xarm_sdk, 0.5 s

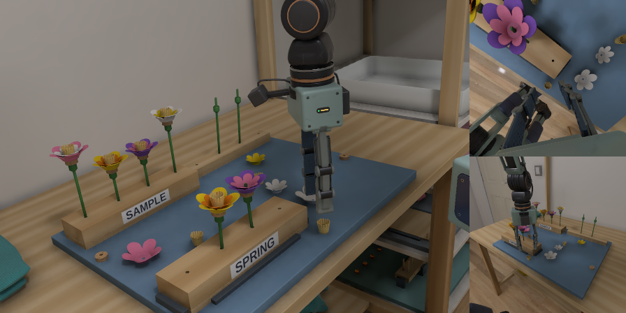R 340 189 95, -1 -1 -100, 97 -25 -1, 55. Base. Camera -259 545 470, 86 -32 -40, -38 -92 -10
arm.set_servo_cartesian([340.3, 189.1, 95.4, -179.7, 0.5, 75.4])
arm.set_gripper_position(338)
base.move(0.0, 0.0, 0.0)

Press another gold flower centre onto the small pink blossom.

arm.set_servo_cartesian([336.1, 185.7, 69.7, -180.0, 0.1, 69.3])
base.move(-0.1, 0.1, 0.0)
